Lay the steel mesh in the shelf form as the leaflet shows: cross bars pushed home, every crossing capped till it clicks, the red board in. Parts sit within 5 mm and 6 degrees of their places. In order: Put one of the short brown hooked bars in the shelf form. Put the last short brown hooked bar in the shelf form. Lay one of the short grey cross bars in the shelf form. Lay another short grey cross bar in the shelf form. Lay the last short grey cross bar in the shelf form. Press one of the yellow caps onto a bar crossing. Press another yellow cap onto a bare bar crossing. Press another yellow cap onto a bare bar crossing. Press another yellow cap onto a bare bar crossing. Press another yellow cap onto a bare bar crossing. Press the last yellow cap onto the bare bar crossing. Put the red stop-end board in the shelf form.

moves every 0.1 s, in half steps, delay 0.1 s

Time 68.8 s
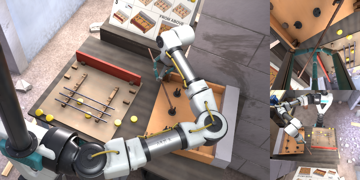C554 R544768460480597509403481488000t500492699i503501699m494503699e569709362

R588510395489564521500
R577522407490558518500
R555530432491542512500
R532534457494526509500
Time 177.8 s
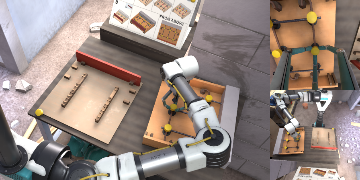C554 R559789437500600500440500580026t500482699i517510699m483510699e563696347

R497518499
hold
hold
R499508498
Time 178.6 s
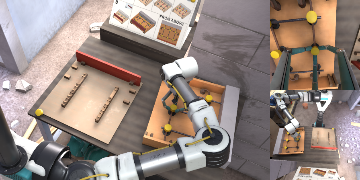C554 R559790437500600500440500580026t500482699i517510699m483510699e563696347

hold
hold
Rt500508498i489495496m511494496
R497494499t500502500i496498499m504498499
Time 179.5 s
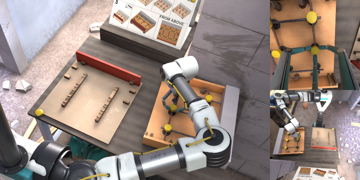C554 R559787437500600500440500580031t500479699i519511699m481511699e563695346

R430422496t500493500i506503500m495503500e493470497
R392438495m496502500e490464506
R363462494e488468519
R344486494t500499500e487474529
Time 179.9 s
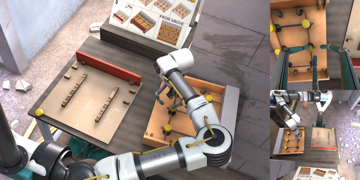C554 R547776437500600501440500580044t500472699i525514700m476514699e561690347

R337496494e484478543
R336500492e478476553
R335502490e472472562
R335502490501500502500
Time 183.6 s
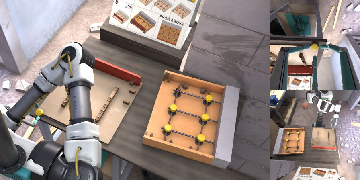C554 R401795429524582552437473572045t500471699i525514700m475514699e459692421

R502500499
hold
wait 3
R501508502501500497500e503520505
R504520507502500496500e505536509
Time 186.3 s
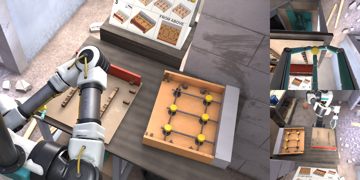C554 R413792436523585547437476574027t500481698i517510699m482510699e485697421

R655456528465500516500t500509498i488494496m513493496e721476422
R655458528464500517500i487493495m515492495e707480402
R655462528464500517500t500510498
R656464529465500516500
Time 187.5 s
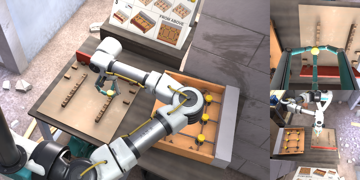C554 R492778449500600501439499580026t500482699i517509699m482511699e552696376

R657496527
R656498525
R655496528499500498500
R655496528e513512476
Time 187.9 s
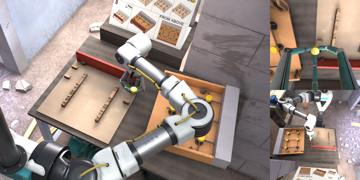C554 R519777454499600500439500580026t500482699i517509699m482510699e556699369

R655496528e508510486
R654496526t500509497i486494496e503512498
R651498525e499512505
R646506524
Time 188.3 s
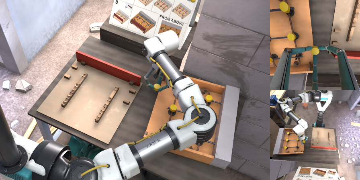C554 R546777459499600499439500580026t500482699i517510699m482511699e557701368

R620516521
R583528513
R545526508
R520516502
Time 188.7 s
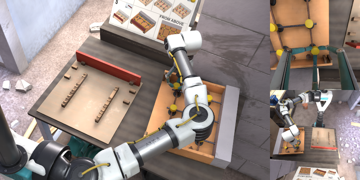C554 R566781462499600499439500580026t500482699i517510699m482511699e556704371

hold
hold
hold
hold
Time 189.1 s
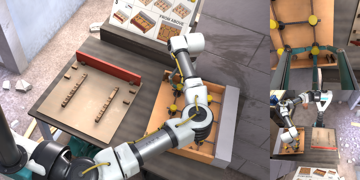C554 R568783463500600500439500580026t500482699i517510699m482511699e556704371

hold
hold
R495496499
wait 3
R496502498508500498500
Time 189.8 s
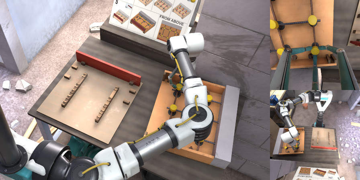C554 R567782463500600500439500580026t500482699i517510699m482511699e556704371

R496508498514500496500
R497518495518500496500
R497522495520500497500
R495524496
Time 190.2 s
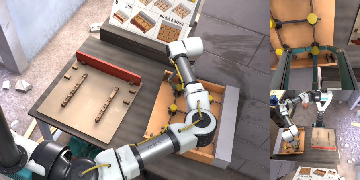C554 R567785463502600508439495579026t500482699i517510699m482511699e559706364

R496518498
hold
R497502499t500508498i485494495m515492495
hold
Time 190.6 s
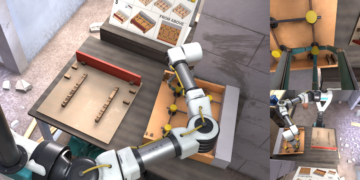C554 R567788463502599511439492579026t500482699i517510699m482511699e560708362

hold
R497504499
R497512499
R497518499e499504505
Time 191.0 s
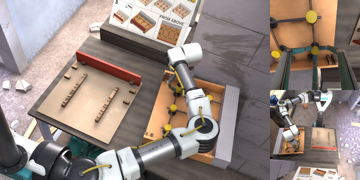C554 R567789463502599511439492579026t500482699i516510699m482510699e560708363

R496518498
R496518498
R497514499500500500500
R497506499i487495497m515493495
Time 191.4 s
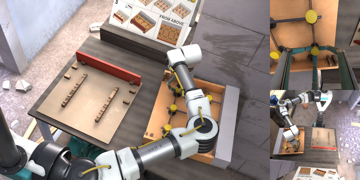C554 R567790463502599512439492579026t500482699i515510698m482510699e560708363

R497500499
R497492499
R497488499
R497488499i487494496
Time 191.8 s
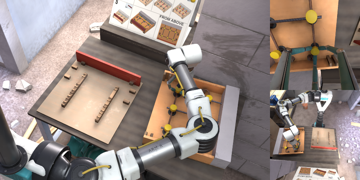C554 R567789463502599511439492579026t500482699i516510699m482510699e560708363

hold
hold
Rt500507498i490495497m512495496
R497494499t500502499i497498499m504498499
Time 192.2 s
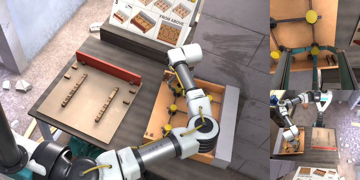C554 R567789463502599511440492579026t500481699i516510699m482510699e560707362

Rt500499500i500501500m499500500
R496490498t500499500i501501500m499501500
R495474499t500499500i501501500m498501500
R489456502500504500500t500501500i499500500m500500499
R470436511498510501500t500498500i501501500m498501500
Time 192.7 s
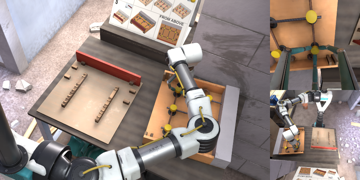C554 R567787463502599512440492579031t500479699i518511699m480511700e560706362

R442426521497518502500i502501500m499501500
R411436535498530504500t500497500i503501500e477470547
R387456545496538505500e468470559
R374476551496546505500t500499500e463480569
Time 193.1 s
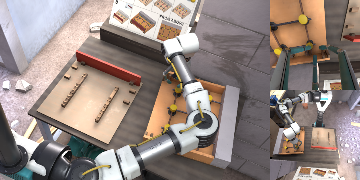C554 R557776467502599511450492586035t500477699i520512699m479512699e557701369

R367488555496548505500e454482579
R364494557496548505500
R364496557496548505500
R363500555496550505500
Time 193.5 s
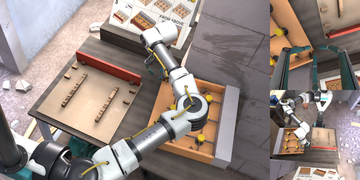C554 R535774476502600507476493597035t500476699i521512700m479512699e548698382

R364500557496550505500e431496587
R364498557495550503500e423494584
R364496557495548503500e414492585
R363498555495548503500e407494582
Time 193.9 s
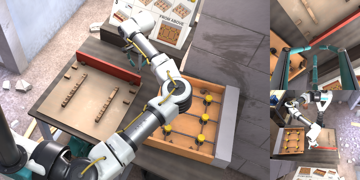C554 R512774486501600504505496600035t500476699i521512699m479512699e535697397

R364500554497548502500
R374510551497546502500
R387520545497540502500
R418530534498530501500
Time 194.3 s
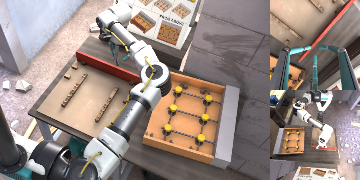C554 R490775495500600500533500594035t500476699i521512700m479512699e519697409

R447532521500518500500
R475524508
hold
hold
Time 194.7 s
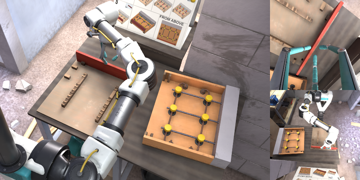C554 R481781499500600499543501590035t500476699i521512700m479512699e514700413

hold
hold
R498512497500502500500
R498528497
R499550498e498524504
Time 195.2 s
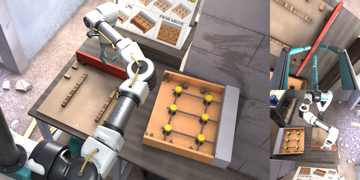C554 R481782499500600500543500590035t500476699i521512700m479512699e514702413

R499564498
R497570499
R497566499
R496552498
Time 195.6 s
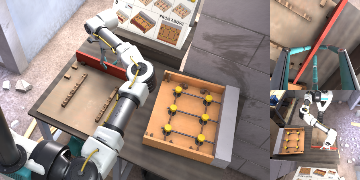C554 R481793499500600499544501590035t500476699i521512699m479512699e514707414

R496536498
R496520498
R497510499
hold
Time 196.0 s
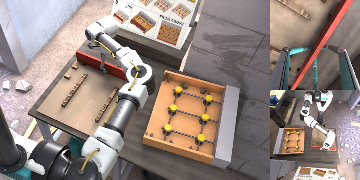C554 R481799499500600499544501590035t500476699i521512699m479512699e514710414

hold
hold
Rt500504500i496497500m504498500
hold
Rt500504500i496498500m504498500
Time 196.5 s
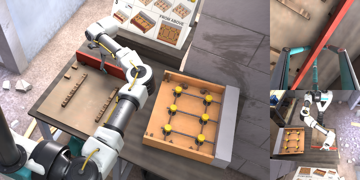C554 R481800499500600500543500590030t500478699i519510699m481511699e514710414

Rt500504500i496498500m504498500
Rt500504500i496498500m504498500
Rt500504500i496498500m504498500
Rt500504500i496498500m504497500
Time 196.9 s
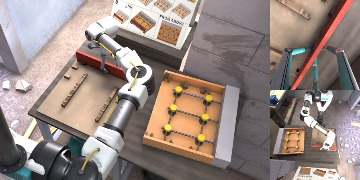C554 R481800499500600500543500590020t500483699i514508699m486508699e514710414

R499498498t500499500i496498500m504497500
Ri496497500m504497500
Ri501500500m504497500
Rm504497500
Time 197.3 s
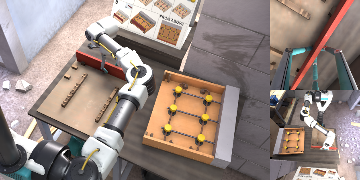C554 R481800499500600500543500590014t500482700i509506700m491506700e514710414

Rm504497500
Rm505496500
Rm505496499
Rt500507498i491495497m508494496
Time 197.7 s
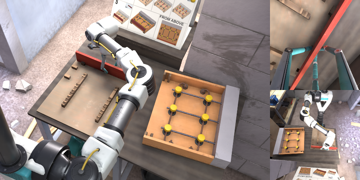C554 R481800499500600500543500590013t500482700i512507700m494505701e514710414

Rt500514496i483490493m515490492
R496494498t500518493i479487490m520486488
R496476498i482489491
R496452498t500518494i481488491m520486489e497476499
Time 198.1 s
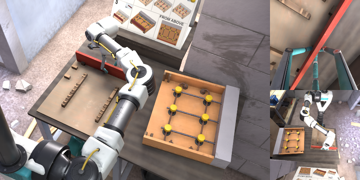C554 R481800499500600499543501590006t500485699i506504698m498504699e514710414

R499420498m519486490e500458493
R500396496502502499500e502448492
R512384486500508500500e515442482
R527386472500520500500e530442472
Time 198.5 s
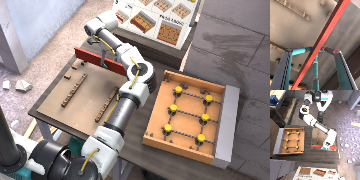C554 R481787499500600500544500590005t500485699i506504698m498504699e515701412

R557408447500538500500e561450454
R578436424500554500500e587458431
R599464405498566501500e601466415
R607484395498572501500e603474404
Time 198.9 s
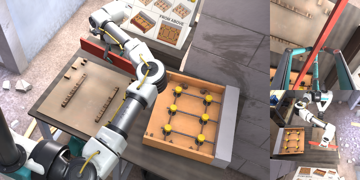C554 R492773490500600501563499577005t500485699i506504698m498504699e529693401

R610494393498576501500e599484400
R611496393498576501500e591490396
R611496393498576501500e583492391
R609496391497576499500
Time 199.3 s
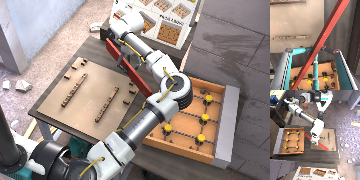C554 R511772472500600501590500543005t500485699i506504698m498504699e545690383

R609496391497576499500
R609498394499576498500
R605506399500574500500
R596514407500568500500e543518401
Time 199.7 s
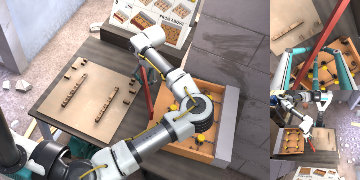C554 R531772454500600500600500499005t500485699i506504698m498504699e557691363

R571524429497550499500
R543528455497532499500
R517522478
hold
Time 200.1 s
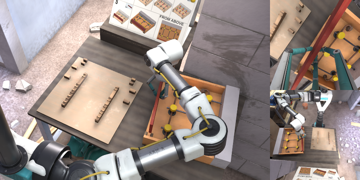C554 R543776443499600500596500471005t500485699i506504698m498504699e561693353

R500500496
hold
hold
R497496499
